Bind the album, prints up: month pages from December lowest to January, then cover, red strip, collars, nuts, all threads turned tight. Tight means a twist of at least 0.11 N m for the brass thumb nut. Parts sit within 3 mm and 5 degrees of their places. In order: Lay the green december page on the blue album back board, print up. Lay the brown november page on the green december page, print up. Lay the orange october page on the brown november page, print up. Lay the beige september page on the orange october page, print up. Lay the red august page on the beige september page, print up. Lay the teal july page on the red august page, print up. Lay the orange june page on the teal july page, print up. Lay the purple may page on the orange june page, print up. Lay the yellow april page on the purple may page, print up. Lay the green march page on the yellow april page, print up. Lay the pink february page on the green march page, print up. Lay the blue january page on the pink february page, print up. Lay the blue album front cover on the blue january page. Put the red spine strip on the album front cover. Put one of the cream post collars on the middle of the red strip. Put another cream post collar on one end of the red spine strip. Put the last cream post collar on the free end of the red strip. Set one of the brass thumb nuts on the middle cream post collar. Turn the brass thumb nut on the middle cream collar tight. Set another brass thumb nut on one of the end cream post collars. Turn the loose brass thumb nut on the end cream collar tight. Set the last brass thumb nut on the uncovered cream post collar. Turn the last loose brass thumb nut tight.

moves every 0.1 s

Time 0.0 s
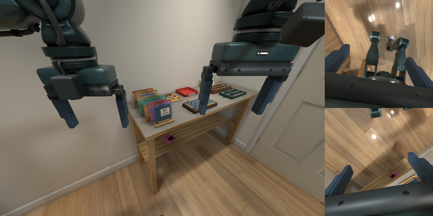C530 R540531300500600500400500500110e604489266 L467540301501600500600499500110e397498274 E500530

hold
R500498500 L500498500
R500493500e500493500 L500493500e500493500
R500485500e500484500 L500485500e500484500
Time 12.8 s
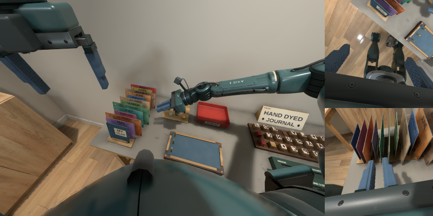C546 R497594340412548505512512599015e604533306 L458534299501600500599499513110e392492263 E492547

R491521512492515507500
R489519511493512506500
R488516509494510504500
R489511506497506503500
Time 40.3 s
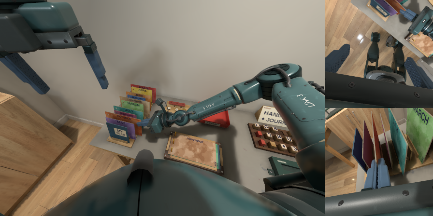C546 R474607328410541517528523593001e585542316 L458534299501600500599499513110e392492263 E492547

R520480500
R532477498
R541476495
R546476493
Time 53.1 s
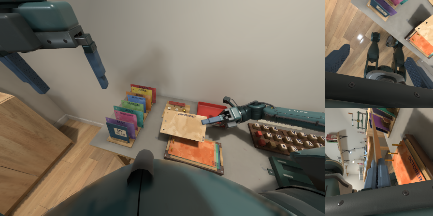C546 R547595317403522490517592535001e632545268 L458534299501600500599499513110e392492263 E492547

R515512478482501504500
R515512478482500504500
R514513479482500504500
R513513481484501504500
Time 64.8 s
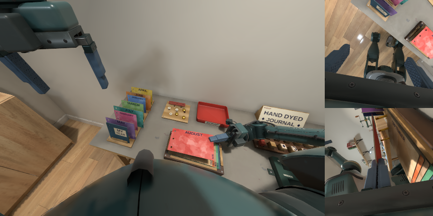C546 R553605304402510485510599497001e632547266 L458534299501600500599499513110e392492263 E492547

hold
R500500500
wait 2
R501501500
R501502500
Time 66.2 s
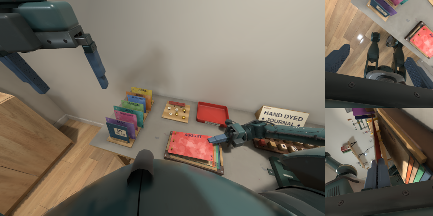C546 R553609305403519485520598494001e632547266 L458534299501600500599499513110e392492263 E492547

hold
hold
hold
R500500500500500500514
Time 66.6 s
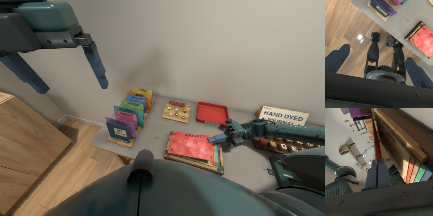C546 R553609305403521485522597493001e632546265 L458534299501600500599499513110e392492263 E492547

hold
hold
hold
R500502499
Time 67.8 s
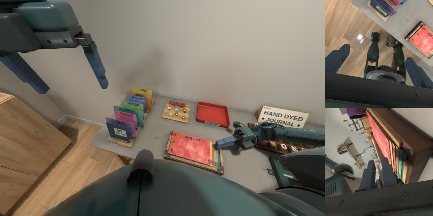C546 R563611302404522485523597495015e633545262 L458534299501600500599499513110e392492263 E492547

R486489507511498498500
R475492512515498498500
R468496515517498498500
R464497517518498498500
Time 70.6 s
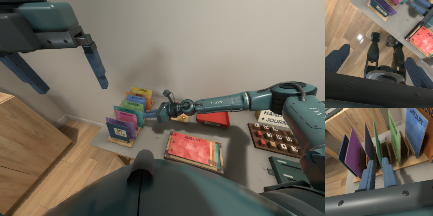C546 R481606340410541517528522593015e596552309 L458534299501600500599499513110e392492263 E492547

R480510503
R482508503499500500500
R487506502
hold
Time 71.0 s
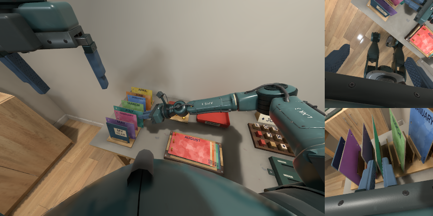C546 R474609341410541516528524593015e589556312 L458534299501600500599499513110e392492263 E492547

hold
R500500500
R500500500500500500485
hold
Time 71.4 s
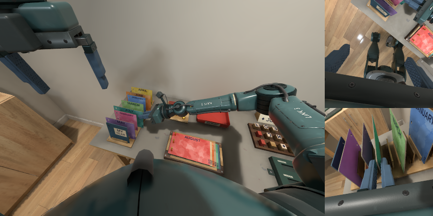C546 R474609341410541517528524593006e589556312 L458534299501600500599499513110e392492263 E492547

hold
R500500500
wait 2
R501496501
R503491501
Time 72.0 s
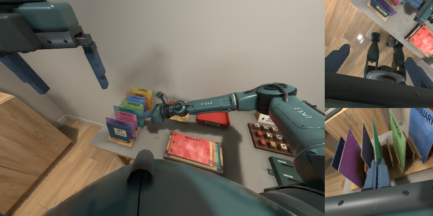C546 R475608341410541517528524593001e589555312 L458534299501600500599499513110e392492263 E492547

R510485501
R519480500
R531477497
R541476495
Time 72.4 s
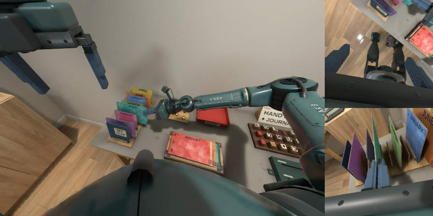C546 R483600341410541517528524593001e597548310 L458534299501600500599499513110e392492263 E492547

R546477494
R547478493e540490469
R546481491
R545485490498499501500
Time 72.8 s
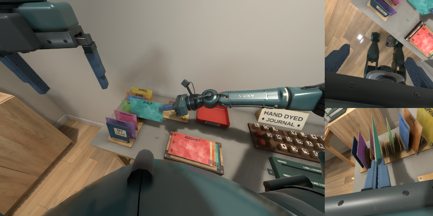C546 R503591337410541517528523593001e615543296 L458534299501600500599499513110e392492263 E492547

R540491488494500501500
R533498487491500502500
R525501486487501503500
R520503486483501503500
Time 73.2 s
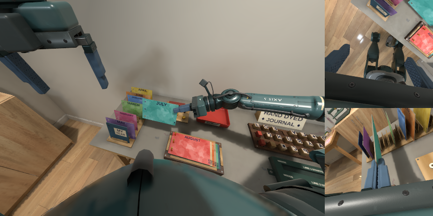C546 R518589331409540512528536589001e625544283 L458534299501600500599499513110e392492263 E492547

R518503486481501504500
R518503486482501504500
R518503486482501503500
R518503486482501503500
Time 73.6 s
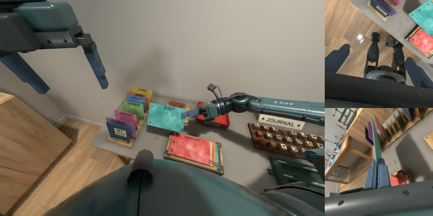C546 R526590325407537503527560575001e628544276 L458534299501600500599499513110e392492263 E492547

R518504486482501504500
R518503486482501504500
R518503486482501503500
R518504486482501503500
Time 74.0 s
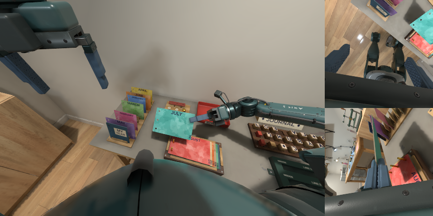C546 R533591319405531495524580556001e631544270 L458534299501600500599499513110e392492263 E492547

R518507486481501504500
R518509486481501504500
R518511486482501503500
R518512486482501503500
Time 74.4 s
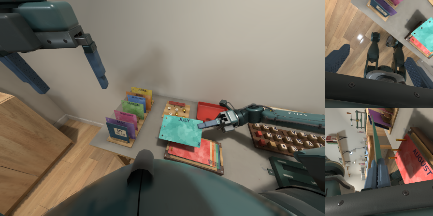C546 R541595313403524489519593531001e632544267 L458534299501600500599499513110e392492263 E492547

R518512486482501504500
R517512487483501504500
R516512488484501503500
R513512490486501502500
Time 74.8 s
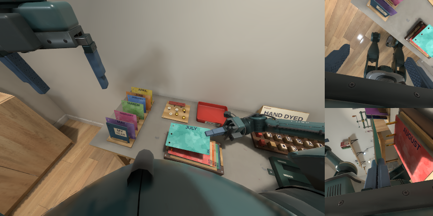C546 R549600307402515486514599505001e632545265 L458534299501600500599499513110e392492263 E492547

R508511494491501501500
R504510497496500501500
R502507499
R500504499
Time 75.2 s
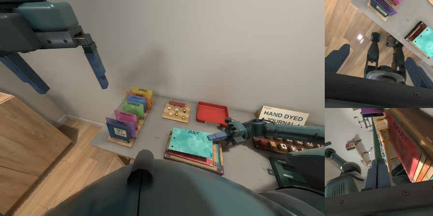C546 R551604305402512485512599497001e632546266 L458534299501600500599499513110e392492263 E492547

R500502500
hold
hold
hold
R499502500
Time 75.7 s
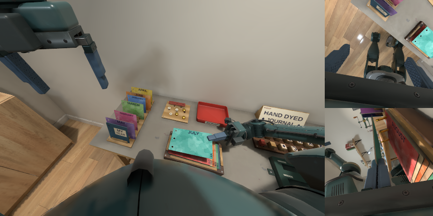C546 R551605305402512485513599497001e632546266 L458534299501600500599499513110e392492263 E492547

R499503500
R499505500499500500500e498500506
R499506500
R500507500
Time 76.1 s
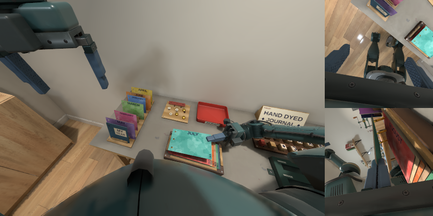C546 R551607305402512485512599496001e631547268 L458534299501600500599499513110e392492263 E492547

R500507499500500499500
R499506500499500496500
R498504500498500493500
R499502501498501493500
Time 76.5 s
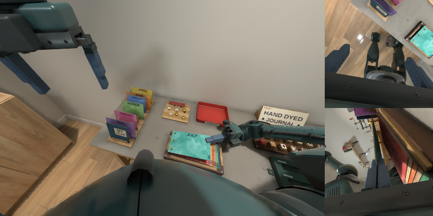C546 R550609305403517485518598494001e631547268 L458534299501600500599499513110e392492263 E492547

R499501501498501495500
R499500501499500497500
R500500500
hold
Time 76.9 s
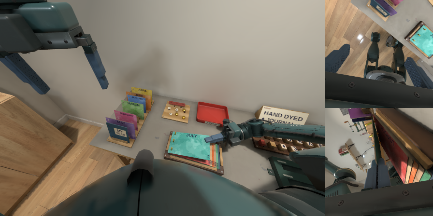C546 R550610305404522485523597493001e631546268 L458534299501600500599499513110e392492263 E492547

hold
R500500500500500500514
hold
hold
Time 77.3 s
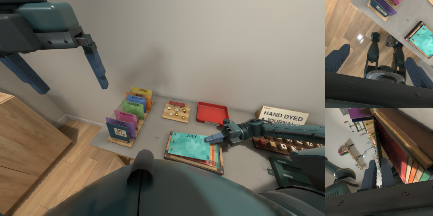C546 R550610305404522485523597493015e631546268 L458534299501600500599499513110e392492263 E492547

hold
hold
R501503499
R503506498
R509509497
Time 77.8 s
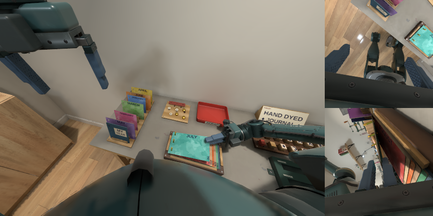C546 R551611305404522485523597493015e631546268 L458534299501600500599499513110e392492263 E492547

R514510496
R519506495
R522499495
R517490497502499499500
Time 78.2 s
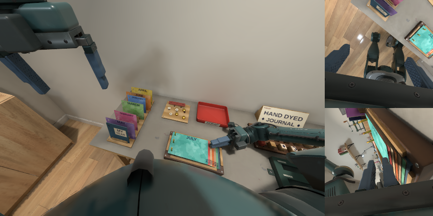C546 R558613303403522485523597493015e632546265 L458534299501600500599499513110e392492263 E492547

R507485503505499499500
R493487512510499499500
R482492520514498498500
R474496526517497498500
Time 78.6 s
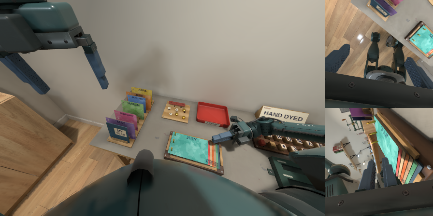C546 R557608307404526487525596507015e633544264 L458534299501600500599499513110e392492263 E492547

R470497529518498498500
R467498532518498498500
R466498533518498498500e488505528
R466498533518498497500
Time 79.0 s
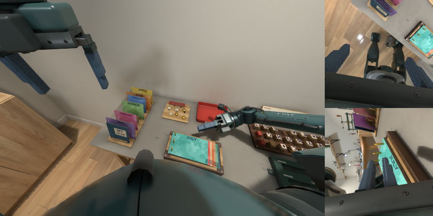C546 R543607321406532491528590533015e629547275 L458534299501600500599499513110e392492263 E492547

R466497534519498497500
R467498533519498498500
R467498533519498498500
R467498533519498498500
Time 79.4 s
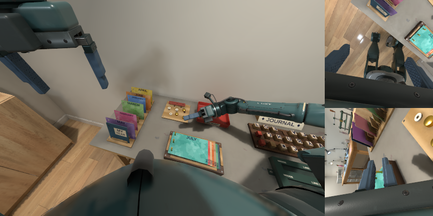C546 R529606336407538497529576558015e621550287 L458534299501600500599499513110e392492263 E492547

R467497533518499498500
R467497533518499498500
R467497532519498497500
R467497532519498497500e474502524
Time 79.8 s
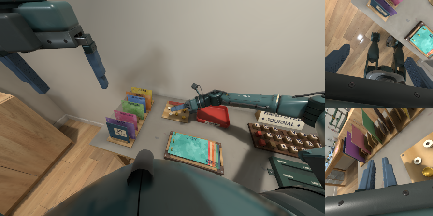C546 R514605350409541506530556577015e612553297 L458534299501600500599499513110e392492263 E492547

R467497532518498498500e472503523
R468497532518498498500
R469498530518498498500
R471499526515499498500
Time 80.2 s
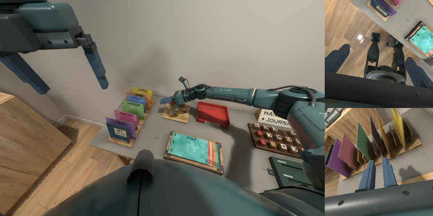C546 R500604364410541514528532591015e599555307 L458534299501600500599499513110e392492263 E492547

R474501521511499498500
R481502513507500499500
R489502506
R496502501
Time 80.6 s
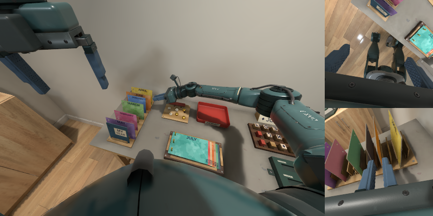C546 R492604371411541518528521594015e591557311 L458534299501600500599499513110e392492263 E492547

R499501500500500500500
hold
R500500500
R499500500
R496502501
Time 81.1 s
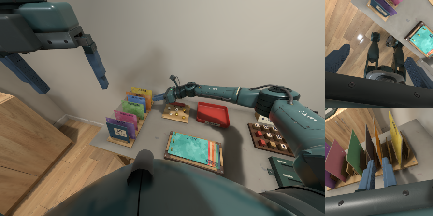C546 R491605371411541518528521594015e590558311 L458534299501600500599499513110e392492263 E492547

R491504502
R485507503
R482508503
R484507503
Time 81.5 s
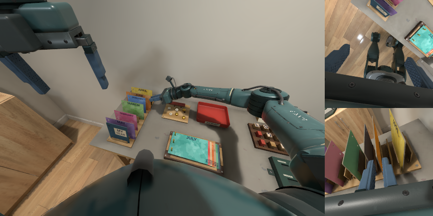C546 R486607372411541517528521594015e585560313 L458534299501600500599499513110e392492263 E492547

R488505502
R494503501
hold
hold
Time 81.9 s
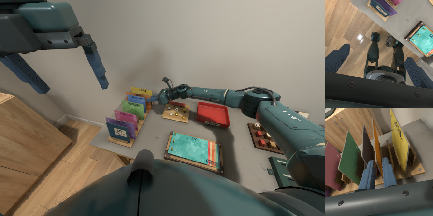C546 R483609372411541518528521594015e582561313 L458534299501600500599499513110e392492263 E492547

R500500500499500500485
hold
hold
hold
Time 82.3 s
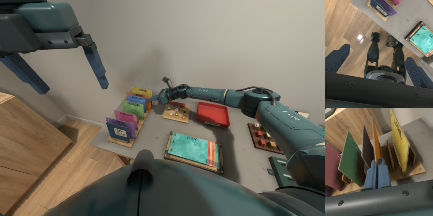C546 R483609372411541517528522593001e582561314 L458534299501600500599499513110e392492263 E492547

hold
hold
R501495500
R503490499
R511486496
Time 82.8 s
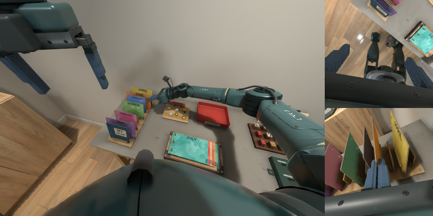C546 R483607372411542517528521593001e583559314 L458534299501600500599499513110e392492263 E492547

R521484492
R534487487
R545492485e541490482
R551497484e542493477
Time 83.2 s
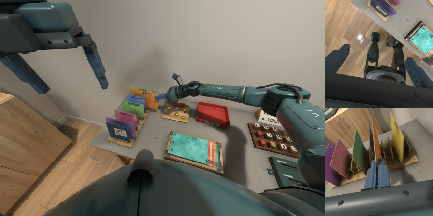C546 R497601367411542518528521593001e597554309 L458534299501600500599499513110e392492263 E492547

R553499484e540496474
R548499483498500501500e535495474
R542498481494500502500e530494475
R532496478489500502500e523494479
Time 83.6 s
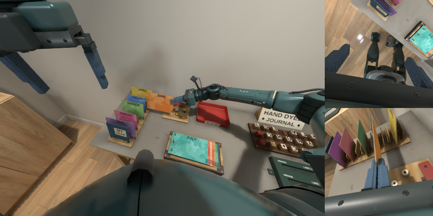C546 R518600359410541516528525592001e612552297 L458534299501600500599499513110e392492263 E492547

R523495475485501503500e519494481
R517493474482501503500e515491485
R515493473480501504500
R515492473481501504500
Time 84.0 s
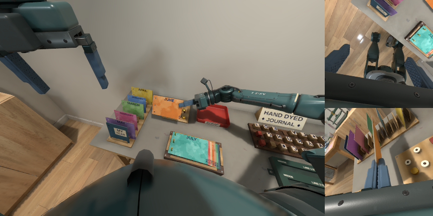C546 R526598348408539508528549582001e620548290 L458534299501600500599499513110e392492263 E492547

R515492472481501504500
R515492473481501503500
R514492473480501503500
R514493473480501504500
